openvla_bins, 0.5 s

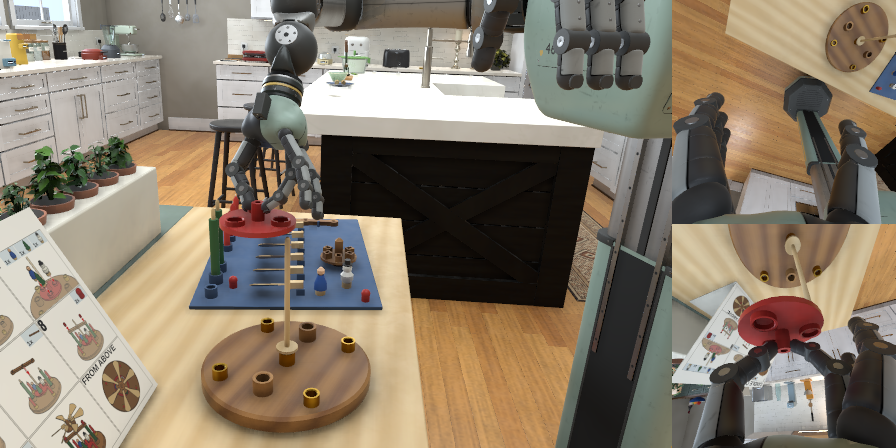R -104 -32 732, -17 96 -24, 94 8 -32, 10, tips 0 -15 144, 23 78 145, 0 13 146, -23 78 145. L 153 -129 418, -3 94 34, -27 -33 90, 126, tips 0 76 145, 23 -74 147, 0 -74 147, -23 -74 147. Base. Camera 493, 3 -94 -34

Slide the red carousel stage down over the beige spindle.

157 137 125 127 126 126 0 128 128 128 128 128 128 128 128 128 128 128 128 128 128 128 128 128 128 255 128 128 128 128 128 128 128 128 128 128 128 128 128 128 128
